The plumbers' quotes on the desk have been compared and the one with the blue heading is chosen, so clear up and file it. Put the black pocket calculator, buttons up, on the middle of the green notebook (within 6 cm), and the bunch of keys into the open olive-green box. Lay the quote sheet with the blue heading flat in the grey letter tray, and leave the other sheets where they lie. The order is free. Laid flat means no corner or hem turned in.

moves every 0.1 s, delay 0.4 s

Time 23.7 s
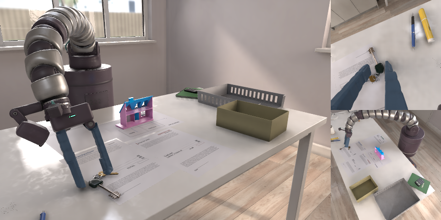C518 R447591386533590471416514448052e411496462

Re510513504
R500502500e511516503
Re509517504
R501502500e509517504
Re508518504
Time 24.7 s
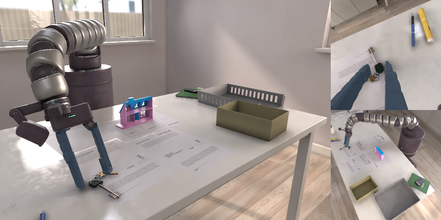C518 R446591386533590471416514448052e418505466

R513498502
R515498503
R515498503
R515497503
R513496503500500501500
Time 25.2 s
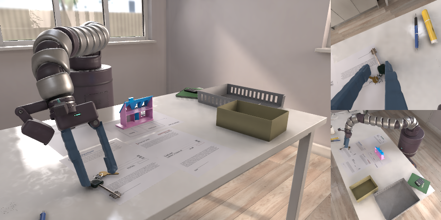C518 R449591386533590471416514448052e421509467

R505490501498501503500e512504506
R498486499496502506500
R494488497494503510500
R494492497493504511500
R495495497494504510500
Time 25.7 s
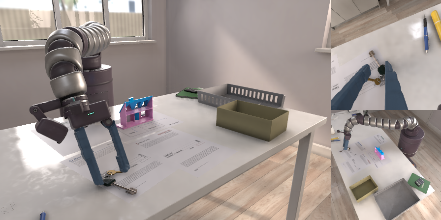C518 R457590387532590470415513448052e427509468

R496495498495503508500e513517507
Re507511504
R500498501
hold
hold
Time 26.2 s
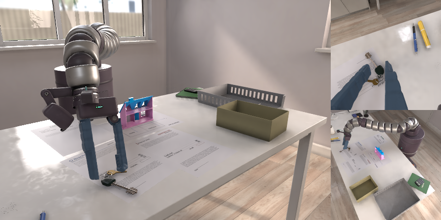C518 R454586385515591460412494453052e436512474

R501498500500497501495
R503498500499494501500
R504500499499490500500e496496496
R506500500499487499500e494487493
R506498499499485499500e490491491
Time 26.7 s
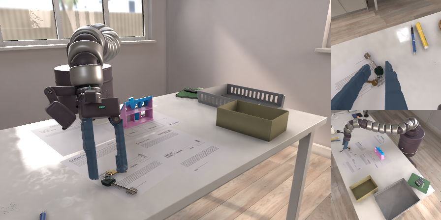C518 R455586385513590459412491453052e437515476

R506498499499484500500e488499489
R505500499499485500500
R506499499499487499500
R504499500499490499500
R504499501500493499500
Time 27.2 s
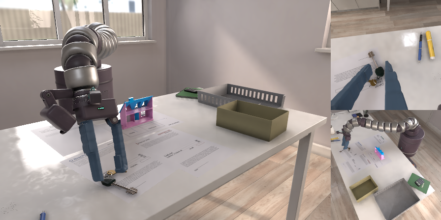C518 R457587384521590461423490437047e435512473

R501498501500496499500
hold
hold
hold
hold
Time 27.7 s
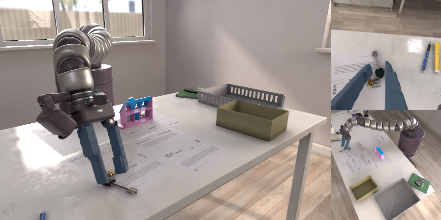C518 R459587383528590466439489421047e429515468

R500497500e502490499
Re503484499
R500498503
Re502483498
hold
Re501490498
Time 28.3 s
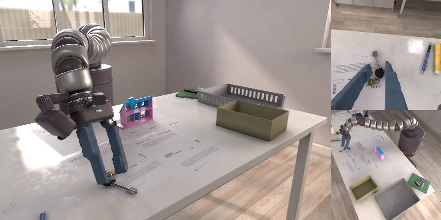C518 R460587382530589466440490421047e429514468

hold
hold
hold
hold
R500498501500500500497
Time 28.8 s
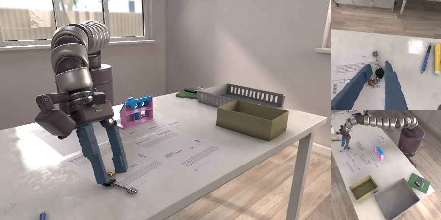C518 R460587383530589466440490421047e429506467

R501503503e503507501
R502507506e506511505
R504506508e508511507
R505503508e508509507
R505500508
R504499507
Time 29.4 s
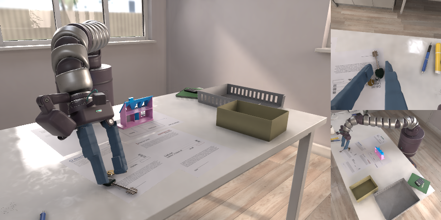C518 R460588383530589466440490421044e429507468

hold
R501499502
R498499499
R497500499
R498502500
